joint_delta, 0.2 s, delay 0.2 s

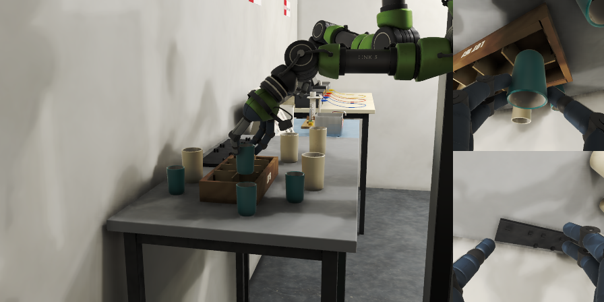R joints 64 -17 121 14 -62 -162, 304 -498 193, 39 15 -91, -27 96 4, 77, tips 0 -48 146, 12 47 147, -12 46 147. L joints -9 -17 108 -23 -48 -107, 470 149 126, 33 -34 -88, 72 69 0, 37, tips 0 27 145, 12 -27 146, -12 -27 147. Torso joints 832. Base. Camera 452 1235 355, 6 -98 -21, -100 -5 -2

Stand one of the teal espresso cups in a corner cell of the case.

R500500500500500500501t500500500i500500500m500500500 L500508428474558538485t500492498i500506498m500508498 B500500500
